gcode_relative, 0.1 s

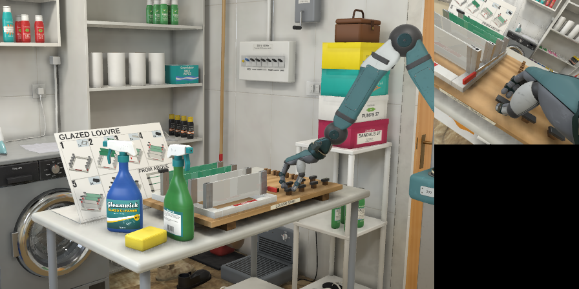R 285 -448 77, 32 -4 -95, 3 -100 5, 24, tips 15 27 124, 21 66 125, 5 66 125. Base. Camera 1705 646 520, -69 -70 -17, -71 70 1

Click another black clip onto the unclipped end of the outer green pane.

G91 G1 X-0.1 Y0.1 Z-0.6 A0.0 B0.0 C0.0 S24.7
